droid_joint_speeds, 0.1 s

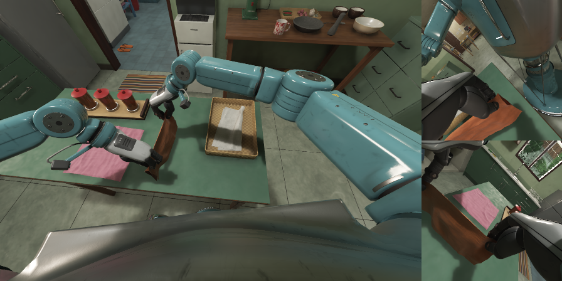R joints 82 2 -83 70 82 -55 -16, 503 123 930, 1 0 -100, 20 98 0, 0, tips 16 46 121, 22 58 125, 4 58 123. L joints 66 66 -73 130 99 -62 -46, 313 172 931, 0 0 -100, 20 98 0, 0, tips 16 -45 122, 21 -58 125, 5 -59 124. Torso joints 308. Base. Camera 135 -7 1348, 51 -5 -86, -10 -100 0

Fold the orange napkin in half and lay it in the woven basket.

[0.00, 0.00, 0.00, 0.00, 0.00, 0.00, 0.00, 1.00, 0.000, 0.000, 0.000, 0.000, 0.000, 0.000, 0.000, 0.000, 0.000, 0.00, 0.00, 0.00, 0.00, 0.00, 0.00, 0.00, 1.00, 0.000, 0.000, 0.000, 0.000, 0.000, 0.000, 0.000, 0.000, 0.000, 0.000, 0.000, 0.000, 0.00]
